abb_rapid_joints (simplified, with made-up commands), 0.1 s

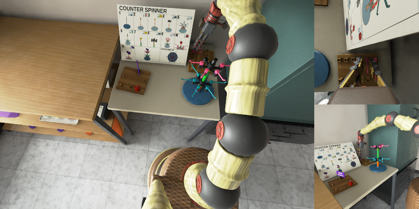R joints -6 38 18 53 12 71 -94, 775 141 88, -3 20 -98, 99 11 -1, 20. Torso joints 2. Base. Camera 39 208 731, 40 10 -91, 24 -97 0
MoveAbsJ [-6.4,38.1,17.7,53.2,12.4,71.5,-93.9], v10, fine, tool0;
g_MoveTo 19.6;
Set_torso [2.5];
Set_base [0.0,0.0,0.0];

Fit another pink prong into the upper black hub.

MoveAbsJ [-6.4,38.1,17.8,53.3,12.6,70.8,-94.0], v30, fine, tool0;
Set_base [0.2,0.0,0.0];
